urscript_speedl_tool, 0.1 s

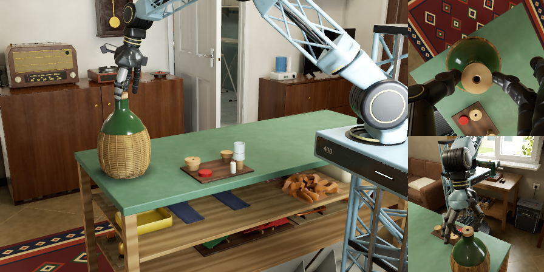R -300 307 1514, -28 96 6, 7 -4 100, 48, tips 0 -35 176, 30 95 176, 0 35 178, -30 98 176. Base. Camera 612, 0 30 95, 100 1 0

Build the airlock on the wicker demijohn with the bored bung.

speedl(in_tool([0.016, 0.006, -0.066, 0.00, 0.00, 0.00]), a=5)
rq_move(183)
set_thumb([0.000, 0.085, -0.010])
set_index([0.000, 0.190, -0.140])
set_middle([0.000, -0.105, -0.021])
set_ring([0.000, 0.170, -0.130])
set_base([0.000, 0.000, 0.00])
